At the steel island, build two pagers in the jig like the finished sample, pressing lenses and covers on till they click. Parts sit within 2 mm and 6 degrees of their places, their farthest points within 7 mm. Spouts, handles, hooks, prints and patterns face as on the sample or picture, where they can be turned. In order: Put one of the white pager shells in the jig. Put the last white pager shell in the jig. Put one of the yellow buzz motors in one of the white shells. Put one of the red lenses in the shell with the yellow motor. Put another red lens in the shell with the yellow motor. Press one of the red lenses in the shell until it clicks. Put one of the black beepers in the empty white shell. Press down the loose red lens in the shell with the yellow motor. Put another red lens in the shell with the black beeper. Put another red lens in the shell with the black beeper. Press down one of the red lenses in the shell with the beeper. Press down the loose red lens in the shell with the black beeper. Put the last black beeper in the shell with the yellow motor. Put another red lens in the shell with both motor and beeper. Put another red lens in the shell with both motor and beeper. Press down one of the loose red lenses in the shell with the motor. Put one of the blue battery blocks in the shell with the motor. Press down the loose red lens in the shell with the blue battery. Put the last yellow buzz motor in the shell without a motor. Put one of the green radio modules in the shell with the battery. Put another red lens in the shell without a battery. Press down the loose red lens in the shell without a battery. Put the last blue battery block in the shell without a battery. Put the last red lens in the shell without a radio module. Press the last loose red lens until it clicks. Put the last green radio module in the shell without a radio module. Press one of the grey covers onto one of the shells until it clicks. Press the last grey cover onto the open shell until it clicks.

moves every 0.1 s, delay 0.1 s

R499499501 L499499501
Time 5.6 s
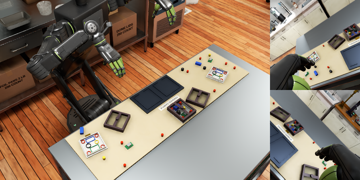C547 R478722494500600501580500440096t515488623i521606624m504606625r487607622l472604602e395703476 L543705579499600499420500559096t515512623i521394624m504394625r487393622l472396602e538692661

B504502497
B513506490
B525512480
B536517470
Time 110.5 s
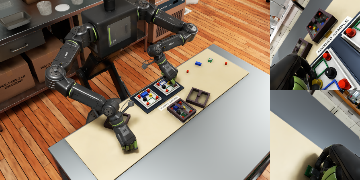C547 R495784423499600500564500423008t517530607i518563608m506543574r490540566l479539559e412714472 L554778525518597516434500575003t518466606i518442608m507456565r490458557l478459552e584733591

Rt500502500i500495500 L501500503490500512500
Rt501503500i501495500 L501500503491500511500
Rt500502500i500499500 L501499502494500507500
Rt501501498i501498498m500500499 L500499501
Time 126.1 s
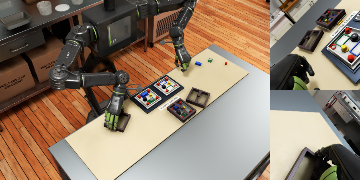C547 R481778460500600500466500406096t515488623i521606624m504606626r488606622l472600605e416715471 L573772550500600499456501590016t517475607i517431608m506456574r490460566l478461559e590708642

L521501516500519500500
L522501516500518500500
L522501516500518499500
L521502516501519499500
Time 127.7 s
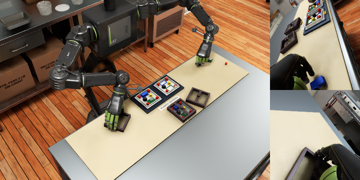C547 R481778460500600500466500406096t515488623i521606624m504606626r488606622l472600605e416715471 L606780574501600500546500589016t517475607i517431608m506456574r490460566l478461559e584712657

hold
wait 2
Re500500499 L498498500e501496498
hold
hold
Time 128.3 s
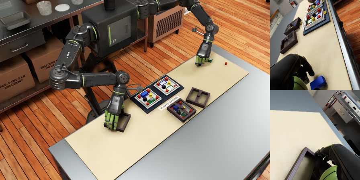C547 R481778460500600500466500406096t515488623i521606624m504606626r488606622l472600605e416715471 L606780574501600500546500589016t517475607i517431608m506456574r490460566l478461559e584711657

hold
L499499500
L499502500
L498506500500499500500
L498506500t501495500i501505500
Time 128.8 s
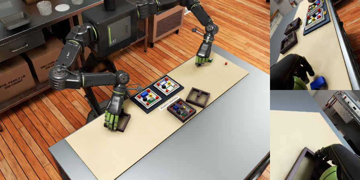C547 R481778460500600500466500406096t515488623i521606624m504606626r488606622l472600605e416715471 L606780574501600500546500589016t517475607i517431608m506456574r490460566l478461559e584711657

L498503500
L499501500i501505500
Li500505500
Lt500499500i500505500
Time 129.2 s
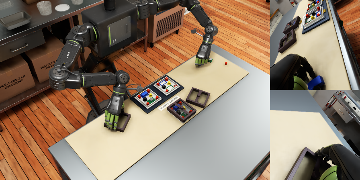C547 R481778460500600500466500406096t515488623i521606624m504606626r488606622l472600605e416715471 L606782574501600500545500589010t518470607i518436608m506456574r490460566l478461559e584711656

Lt499503500i500505500
Rt499508502i501496501m501497500r499498500 Lt499502499i500501499
Lt500498498i500502498m500500499r500500499l501499499
Lt501496498i501502498m500500497r500500497l501499497
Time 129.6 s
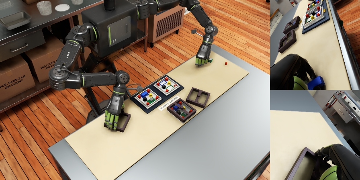C547 R481778460500600500466500406096t515488623i521606624m504606626r488606622l472600605e416715471 L606782574501600500545500589008t517471607i518440608m506456574r490460566l478461559e584711656

Lt501495499i501503499
Li501504499m500500497r500500497
Lm500500497r500500497l500500498
Li500505498m500500497l500500498
